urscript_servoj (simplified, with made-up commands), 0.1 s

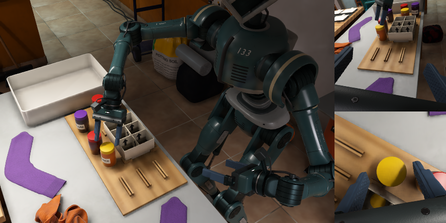R joints 84 34 -93 88 -103 55 16, 585 -89 124, 37 32 -87, 66 -75 0, 68. L joints 1 42 27 110 -67 89 -80, 392 295 236, 32 -90 -29, -90 -18 -41, 110. Torso joints 394. Base. Camera 852 754 993, -40 -64 -65, -85 53 0
right: servoj([1.4686, 0.5957, -1.6237, 1.5346, -1.7921, 0.9550, 0.2742])
right: rq_move(97)
left: servoj([0.0126, 0.7288, 0.4671, 1.9216, -1.1630, 1.5469, -1.3912])
left: rq_move(0)
set_torso([0.394])
set_base([0.000, 0.000, 0.0000])

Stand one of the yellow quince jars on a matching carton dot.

right: servoj([1.4641, 0.5776, -1.6151, 1.5010, -1.7644, 0.9491, 0.2154])
set_base([0.000, 0.000, 0.0001])
